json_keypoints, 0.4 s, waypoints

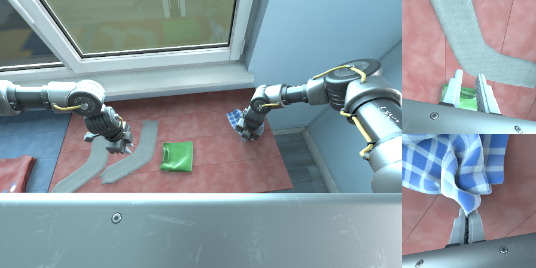R 492 -218 812, 0 0 -100, -51 -86 1, 3. L 391 300 923, 0 0 -100, 100 -1 0, 22. Base. Head 0 61. Camera 115 0 1550, 48 0 -88, 0 -100 0
{"right": {"points": [492.5, -216.9, 931.9, 498.1, -207.8, 811.8, 486.5, -227.2, 811.9]}, "left": {"points": [391.0, 300.0, 1042.6, 411.9, 299.8, 922.6, 369.5, 300.1, 922.7]}, "base": [0.0, 0.0, 0.000], "head": [0.001, 1.071]}

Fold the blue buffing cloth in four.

{"right": {"points": [461.9, -205.8, 956.9, 466.9, -196.7, 837.0, 456.6, -213.8, 836.9]}, "left": {"points": [391.3, 299.9, 1042.8, 412.1, 299.7, 922.8, 369.8, 300.0, 922.9]}, "head": [-0.001, 1.071]}
